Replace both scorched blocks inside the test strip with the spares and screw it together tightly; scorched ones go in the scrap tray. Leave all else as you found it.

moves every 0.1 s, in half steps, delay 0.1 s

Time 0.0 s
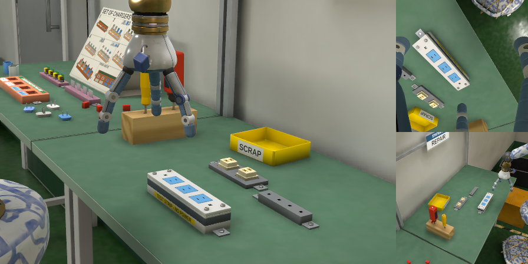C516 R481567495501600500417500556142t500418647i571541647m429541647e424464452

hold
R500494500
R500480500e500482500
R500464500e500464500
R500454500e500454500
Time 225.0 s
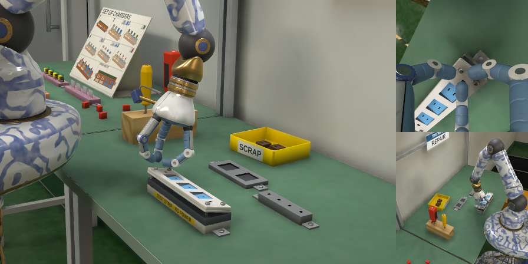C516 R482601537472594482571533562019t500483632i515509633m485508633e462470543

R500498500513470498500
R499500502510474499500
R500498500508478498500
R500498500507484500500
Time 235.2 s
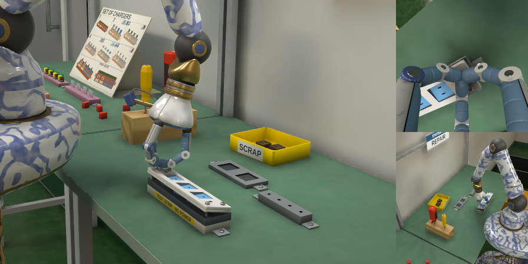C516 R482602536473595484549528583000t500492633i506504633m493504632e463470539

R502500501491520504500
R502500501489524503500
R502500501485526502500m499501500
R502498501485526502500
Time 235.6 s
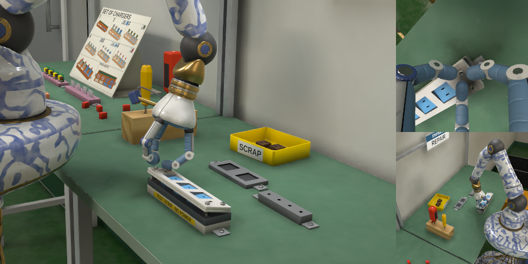C516 R482602536469593481559534573016t500484633i514508633m486508633e464471542

R503500499485526502500
R501500498486522503500
R500500500489518503500
R502500501493512500500
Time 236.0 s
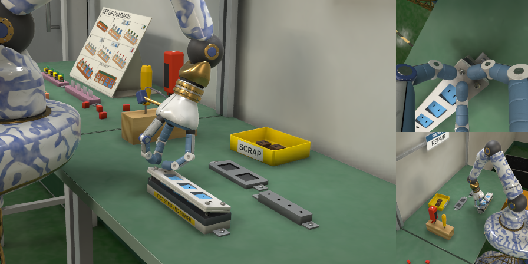C516 R482602536463590478570543557017t500484633i514508633m486508633e466474546

R500500500496508500500
hold
hold
R500500500
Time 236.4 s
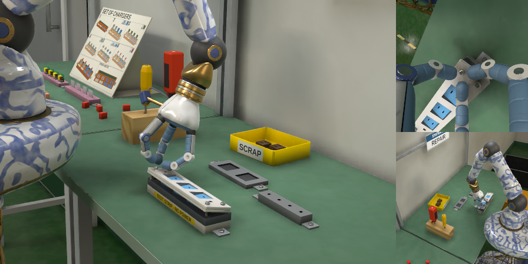C516 R482602536462589477574545551017t500484633i514508633m486508633e467475547

R500502500
R498506499
R497508498
R497508498
hold
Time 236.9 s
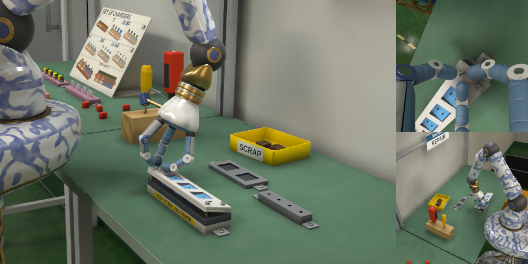C516 R482603536462589477574545551017t500484633i514508633m486508633e468475547

hold
hold
Rt500505500i496498500m503498500
Ri495498500m504498500
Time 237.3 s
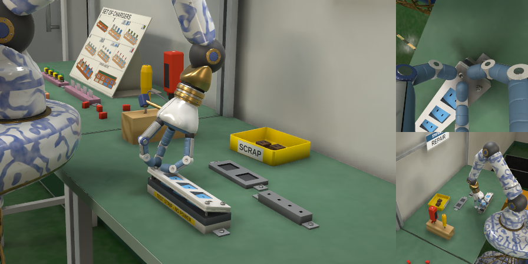C516 R482604536462589477574545551017t500484633i514508633m486508632e468476547

Rt500505500i495498500
Rt500505500i495497500m504498501
Rt500505500i496497500m504497500
Rt500500499i495497500m504497500
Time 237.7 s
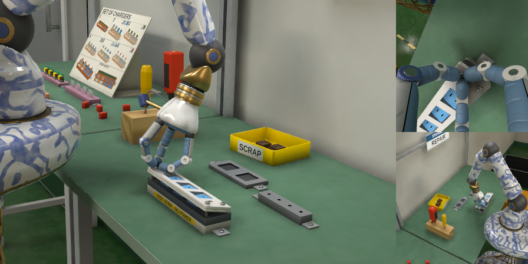C516 R482604536462589477574545551006t500489633i509506633m490506632e468476547

Rt500501499i499499499m501499499
Rt500504497i495497495m505497496
Rm505498496
hold
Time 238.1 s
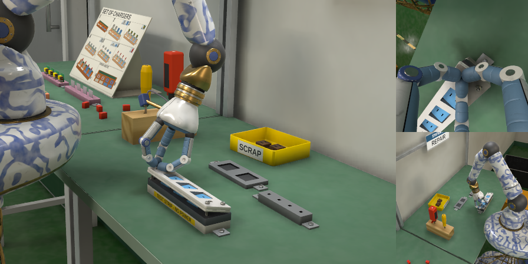C516 R482604536462589477574545551003t500490633i508504633m491505633e468475547

R500500500t500505497i494497496m506497496
R500498500i493496495m506497495
R502498501t500506497m507496495
R502496501t500507496i492495494m508495494
Re500500493
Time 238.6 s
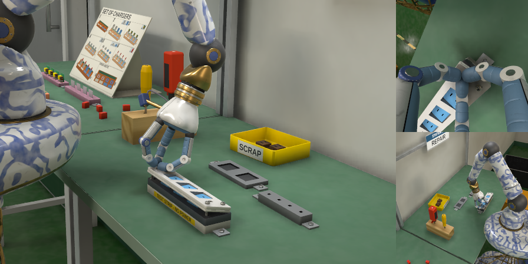C516 R482603536461589477574545551003t500490633i508504633m492505633e468475547

Rt500508494i490494492m509495492
Rm510494492
Ri489494491m511494491
Rt500509493i489493490
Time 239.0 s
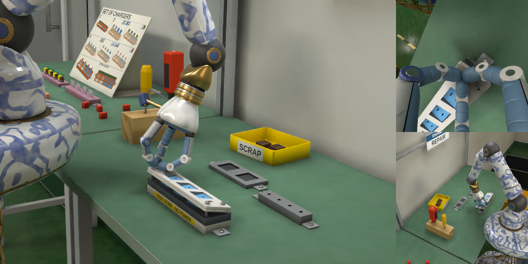C516 R482603536461589477573545551003t500491633i508504633m492505633e468475546

Ri488493490m512493490
R502496501t500510492i487493489m513493489
hold
Rt500511491i486492488m514492488
R502496501t500512491i485491487m515491487
hold
Rt500513489i484491485m516491485
R502496501
R503494502i483490484m517490484
Rt500514488i482490483m518490483
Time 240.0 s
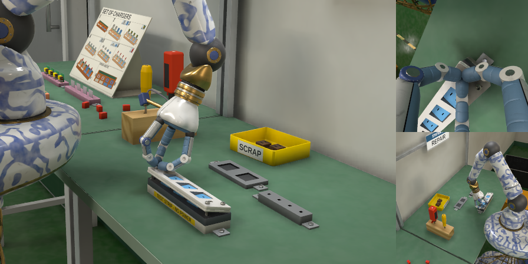C516 R482603536462589477574545551003t500491634i508504633m492505633e468475546

hold
Rt500513490i483490484m517491485
hold
hold
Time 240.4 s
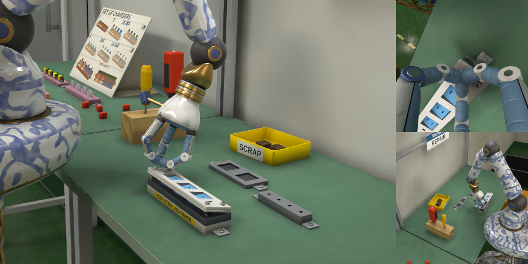C516 R482602536462589477574545551000t500493631i505503631m494503631e467475546

hold
hold
Rt500512491i484491486m515492487
Rt500507495i489495492m509494492
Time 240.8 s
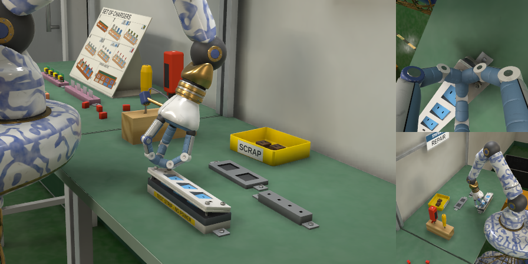C516 R482602536462589477574545551000t500493631i505503631m494503631e467475546

Rt500503498i495498496m504497497
Rt500499500i499500500m500499500
Ri499500499
R500498500497502501500i499500499m500500499
R500498500492514498500t500499499i500501499m499501500
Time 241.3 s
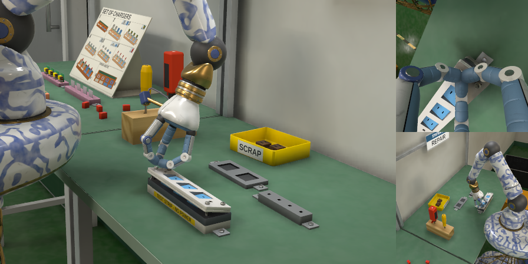C516 R482602536462589477574545551000t500491633i506504632m493503632e467475546

R500500500488528493500t500496500i504503500m495503501
R500500500485534491500t500493500i507505500m493504501
R500500500485534491500i507504501
R500500500490522494500
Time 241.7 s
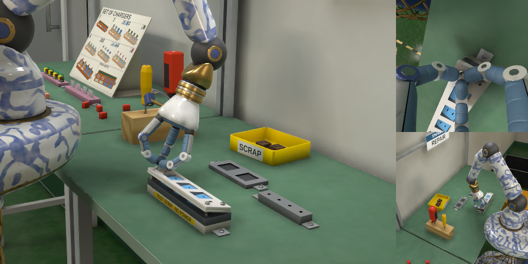C516 R482602536461589476584545531011t500486632i511507632m488506632e467475548

R498502499
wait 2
Ri499499500m501500500
hold
R500500500
R498502499t500501500
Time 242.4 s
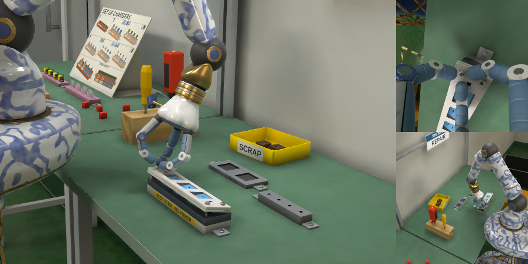C516 R482603536461589476586544524016t500484632i513508633m487508632e467475549

R498504499
R498504499
R498504499
hold
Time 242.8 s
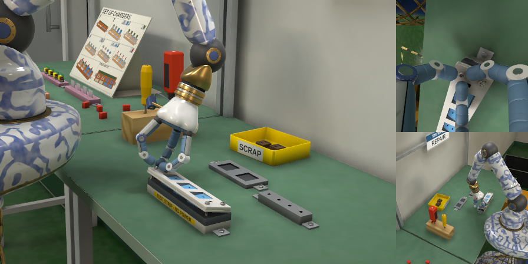C516 R482603536461589476586544524015t500485632i513508632m487507632e467476549

hold
hold
Rt500504500i496498500m504498500
hold
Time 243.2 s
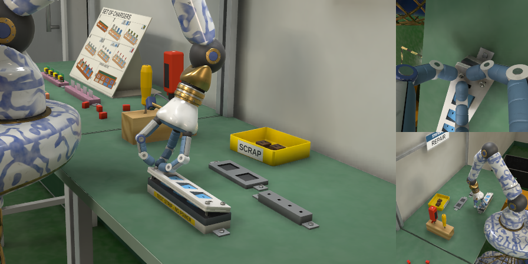C516 R482604536461589476586544524014t500485632i513507632m487507632e467476549

Rt500504500i496498500m504498500
Rt500504500i496497500m504498500
Rt500504500i496497500m504498500
Rt500504500i498499500m502499500
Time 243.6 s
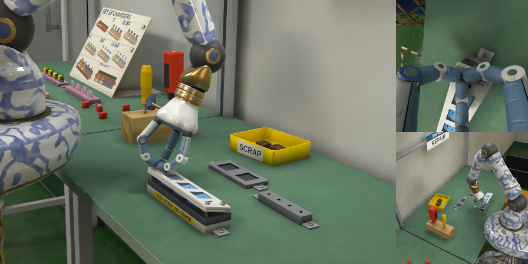C516 R482604536461589476586544524004t500490632i508505633m491505633e468476549

Rt500503498i496497496m505497496
hold
R500502500503494502500t500502497i496497496
R500500500507484504500i496498497
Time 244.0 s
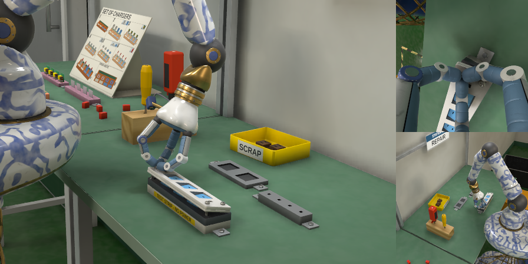C516 R482603536461589476586544525003t500490633i508505632m491505633e467476549

R500498500512472507500
R502496501517464510500t500504497i495497496m506498496
R502496501519458511500m507497495
R502496501520456510500t500505497i494496495
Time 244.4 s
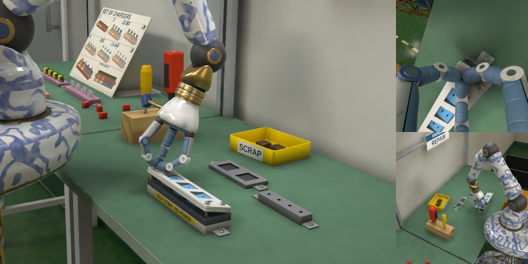C516 R482603536461589476576546547003t500490632i508505632m491505632e468476547

R501496503520454512500i493495494m508496494
R502496501520454512500t500506496
R502496501515466509500t500505497i493495494m508496494
R500498500507484504500i492494494m508496494
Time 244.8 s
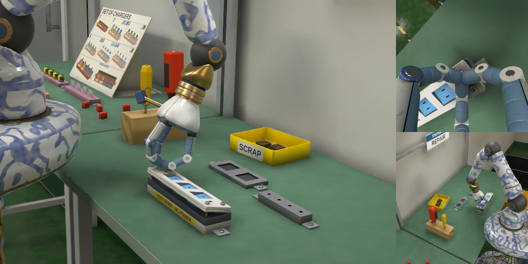C516 R482603536461589476552542574000t500492631i506504631m493503631e468475543

Rt500503502i498498502m503499502
hold
Rt500504501
Rt500507495i490494492m511494492
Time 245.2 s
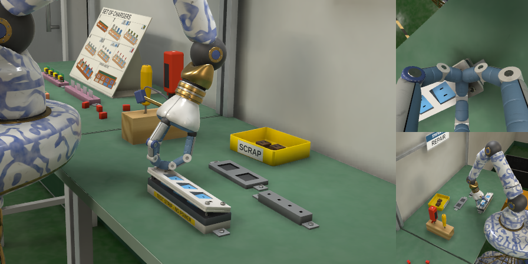C516 R482602536461589476548542577000t500493634i506504634m493504635e468475543

Rt500504497i495496496m506497496
Ri495496496
Rm505497496
hold
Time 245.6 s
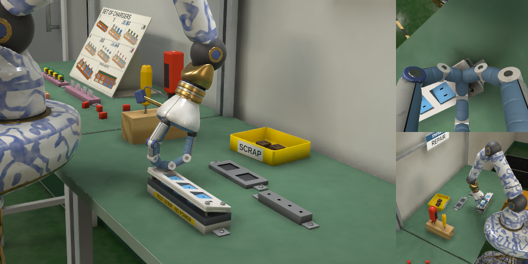C516 R482602536461589476549542577000t500493634i506505634m494504634e468475543

Rt500503497
hold
Ri496496496m505498496
Rt500503498
hold
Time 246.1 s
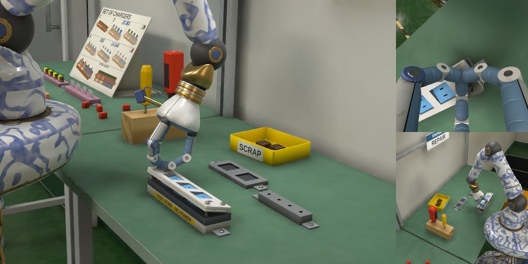C516 R482602536461589476549542577000t500493633i506504634m494503634e468475543

hold
hold
hold
Ri497497497m504498497
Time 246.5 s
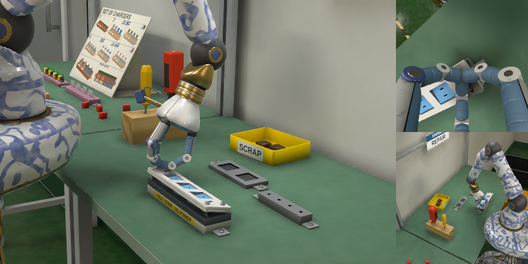C516 R482603536461589476549542577000t500493633i506504633m494503634e468475543

hold
hold
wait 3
R500498500493516496500
R502498501486534492500t500500498i500498497m501500497
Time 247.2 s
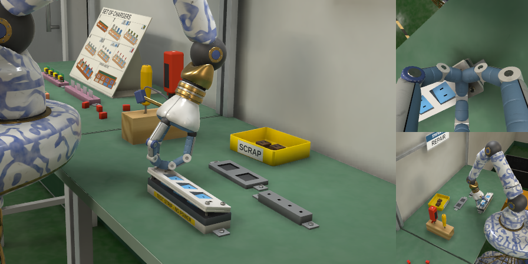C516 R482602536461589476550542576000t500493633i506504633m493503634e468475543

R502498501483538490500t500495499i505501499m496503498
R500500500485534491500t500491499i508503499m493505499
R498502499491520495500m493504500
hold
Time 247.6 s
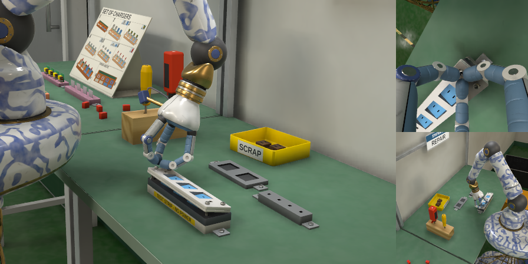C516 R482602536461589476570545556010t500486632i511506632m489507632e467475546

R498504499t500499500m498501500
R497506498
hold
R498504499i499500500
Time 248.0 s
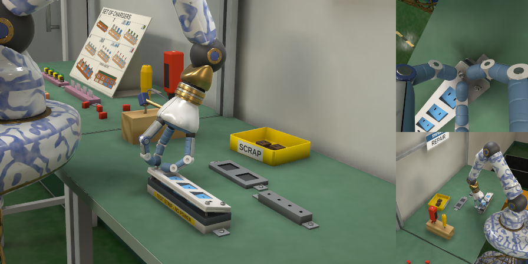C516 R482603536461589477570545555016t500484632i514507632m486508632e468476546

Rt500501500m501499500
hold
hold
Rt500504501i496498501m503498501
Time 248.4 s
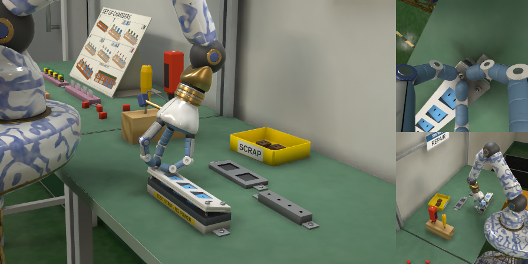C516 R482604536461589477570545555014t500485632i513507632m487507632e468476546

Rm504498501
Rt500504500i496498500
Rt500505500i495498500m504498501
Rt500505500i495498500m502499500
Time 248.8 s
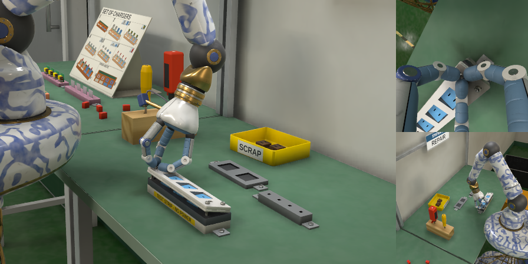C516 R482604536461589477570545555006t500489633i510505633m490505633e468476546

Rt500499500i495498500m500501500
Rt500504497i495497496m506497496
hold
Rt500504497m506497496
hold
R500500500m505497497
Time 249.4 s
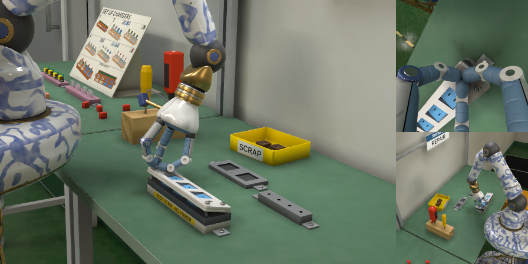C516 R482604536461589477570545555004t500490633i508504633m491505632e468476546

R502496501
R503492502
R505488503i496497496m505496496
R505488503t500504497i495497495m506496495
Rt500504498i494497496m506497496
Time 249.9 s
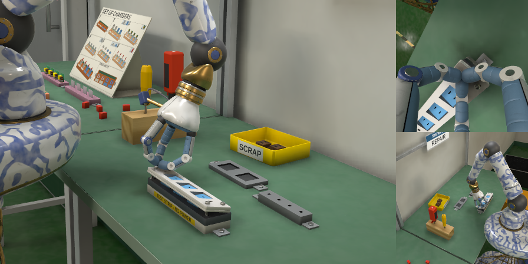C516 R482602536461589477570545555000t500491631i507504632m493504632e467475546

Ri494497495m507497495
Rt500503501i497498501m503499501
Rt500503501
Rt500494501i506503501m494503501
Rt500493500i507503499m494504499
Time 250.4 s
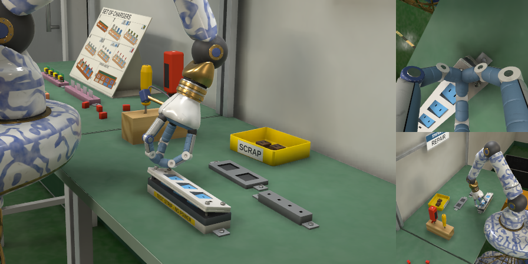C516 R483602537461589477570545555000t500492633i506504634m493504634e467475546

R498502499i506503499
Rt500497500
R500500500
hold
hold
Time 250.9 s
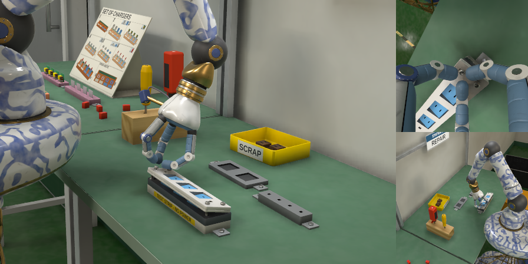C516 R482602537461589477570545555014t500485633i513507633m487508633e467475546

hold
R498502499
R498504499
R497504498
R497504498
R497504498
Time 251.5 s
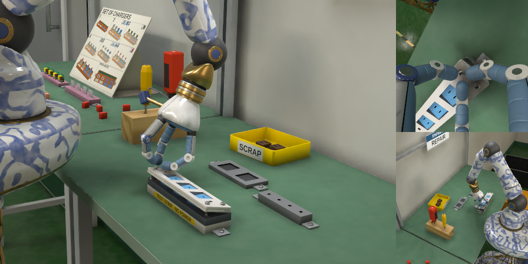C516 R482602536461589477570545555014t500485633i513507633m487508633e468475546

R498504499
R500504500
hold
hold
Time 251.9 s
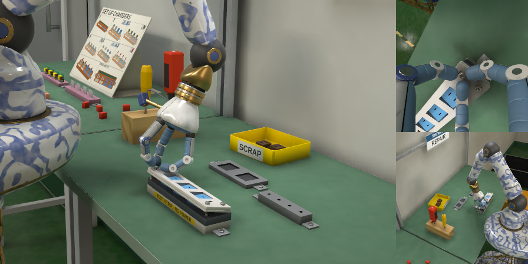C516 R482603536461589477570545555014t500485633i513507633m487508633e468476546

hold
Rt500505500i496498500m504497500
hold
Rt500505500i496498500m505497500
Rt500505500i495497500m505497500
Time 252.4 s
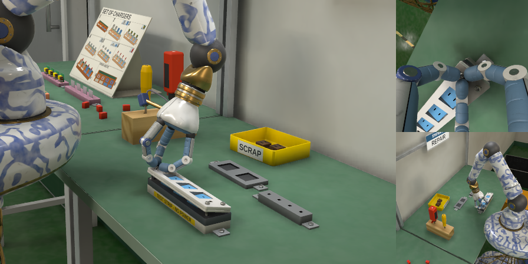C516 R482603536461589477570545555006t500489633i510506633m490506633e468476546

Rt500500499m505497500
Rt500501499i499500499m501499499
R497502501t500504497i495497496m506497495
Rt500505497
hold
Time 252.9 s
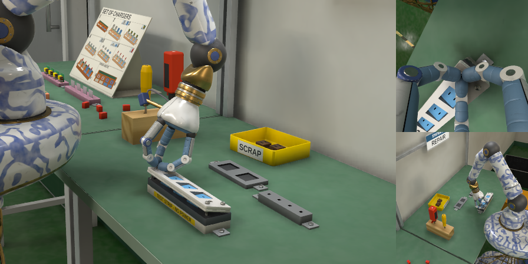C516 R482603536461589477570545555003t500490633i508505633m492504633e468476546

R499500502i496497497
R499498502
hold
R499498502t500505497i495496496m506497495
R501496503i494496495m507496494
Rt500506496m508496493
Ri493495494m509495493
hold
Rt500508495i492495493m510494492
Rt500508494i491494492m511494491
hold
Rt500509493i490493491m512493489
hold
Rt500510493i488493490m514492488
hold
Rt500511492i487492489m515491487
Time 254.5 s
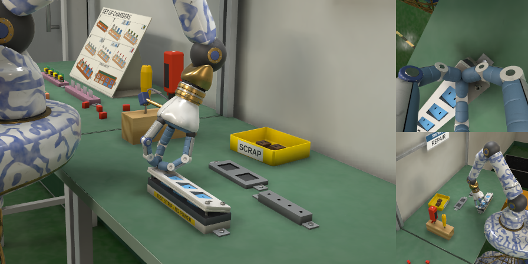C516 R482603536461589477570545555003t500490633i507505633m491505633e468475546

Rt500512491i487491488m516491486
Ri486491487m516491485
Rt500513490i485491486m517490484
hold
Rt500513489i484490485m518490483
Rt500514489i484490484m519489482
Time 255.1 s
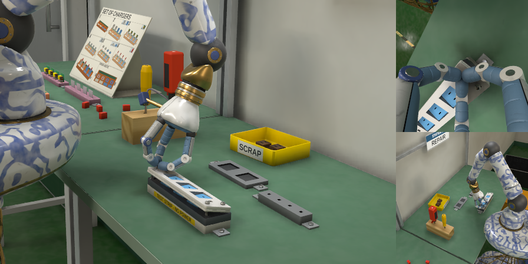C516 R482603536461589477570545555003t500491633i507504633m492505633e468475546

hold
Rt500515488i483489483m520489481
hold
hold
R502496501
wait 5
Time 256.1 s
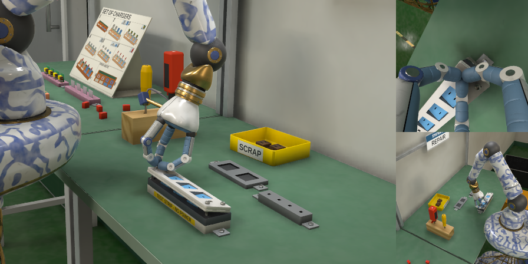C516 R482603536461589477570545555003t500491633i507505633m492505634e468475546

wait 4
R500496500
hold
R498496499
R497496498
R497494498501500498500
R495494497
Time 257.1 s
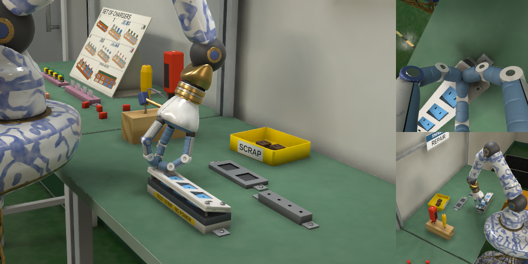C516 R482603536461589477570545555003t500491633i508505633m492505634e467475546

R495494497501500498500
hold
Rt500513488i482487482m520487480
hold
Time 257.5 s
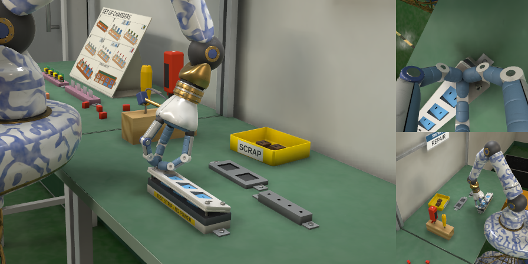C516 R482603536463590477571543556003t500492633i508506633m492506634e467474545

hold
R498496499499500502500
R500498500498500503500
R502498501
R503498502499500502500
R505500503
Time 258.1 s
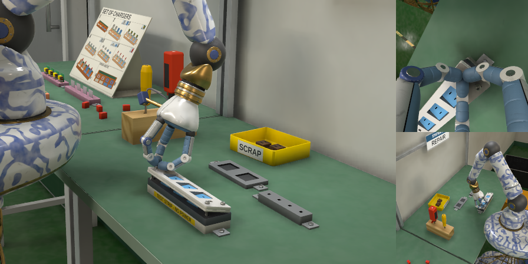C516 R482603536461589477570545555003t500492633i508505633m492505634e467475546

R505500503
R506498501
R505498499
R502496501
R499496506
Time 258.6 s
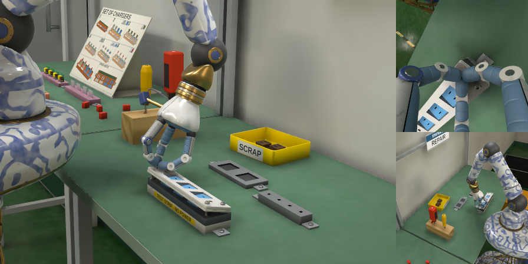C516 R482603536461589476570545555003t500490633i508504633m492504634e468476546

R500496504
R502496501
hold
hold
